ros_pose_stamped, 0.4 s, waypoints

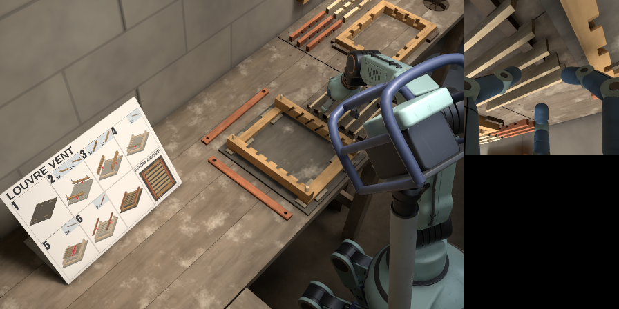R 382 -225 91, 32 -17 -93, 89 40 23, 50, tips 0 -34 147, 28 16 146, -29 17 147. Base. Camera -83 853 1260, 39 -49 -78, -78 -63 0
pose: {position: {x: 0.3817, y: -0.2248, z: 0.0912}, orientation: {x: 0.549, y: 0.816, z: 0.020, w: 0.183}}
gripper: {position: 0.0505}
thumb: {thumb_x: 0.0000, thumb_y: -0.0337, thumb_z: 0.1469}
index: {index_x: 0.0284, index_y: 0.0165, index_z: 0.1463}
middle: {middle_x: -0.0287, middle_y: 0.0165, middle_z: 0.1468}
base: {forward: 0.0000, left: 0.0000, turn_left: 0.000}

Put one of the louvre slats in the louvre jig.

pose: {position: {x: 0.3786, y: -0.2360, z: 0.0837}, orientation: {x: 0.603, y: 0.772, z: 0.033, w: 0.201}}
gripper: {position: 0.0512}
thumb: {thumb_x: 0.0000, thumb_y: -0.0338, thumb_z: 0.1469}
index: {index_x: 0.0293, index_y: 0.0170, index_z: 0.1464}
middle: {middle_x: -0.0291, middle_y: 0.0166, middle_z: 0.1469}
